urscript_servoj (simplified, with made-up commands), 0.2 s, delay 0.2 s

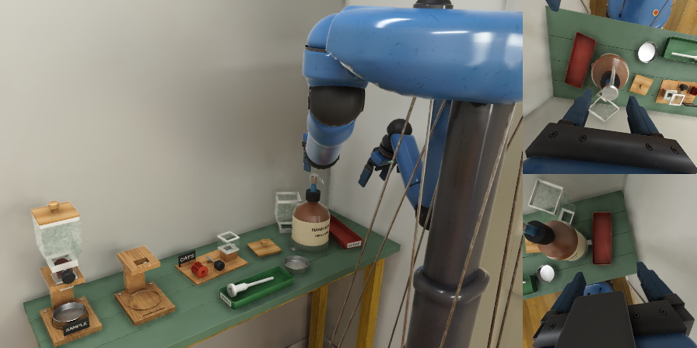R joints 28 -10 139 8 -105 -20, 390 -349 277, 41 -8 -91, -8 -100 5, 94. L joints -42 49 60 0 -110 40, 531 -197 314, 0 0 -100, 4 100 0, 62. Torso joints 808. Base. Camera -544 894 841, 74 -58 -35, -61 -79 3
right: servoj([0.4908, -0.1659, 2.4201, 0.1317, -1.8353, -0.3562])
right: rq_move(0)
left: servoj([-0.7411, 0.8631, 1.0559, -0.0012, -1.9146, 0.6999])
left: rq_move(87)
set_torso([0.808])
set_base([0.000, 0.000, 0.0000])

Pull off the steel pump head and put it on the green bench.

right: servoj([0.4898, -0.1668, 2.4216, 0.1310, -1.8354, -0.3554])
left: servoj([-0.7371, 0.8441, 0.9944, 0.0016, -1.8387, 0.7288])
set_base([0.000, 0.000, -0.0001])
